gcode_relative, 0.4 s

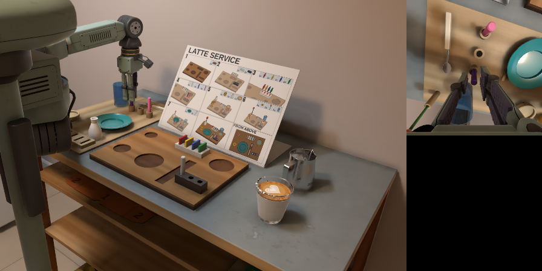R 755 275 72, 0 0 -100, -97 -26 0, 25. Base. Camera -167 -689 546, 74 51 -43, 59 -81 6

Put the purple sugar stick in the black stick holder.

G91 G1 X-0.1 Y0.0 Z-0.4 A-0.1 B0.1 C0.0 S7.7
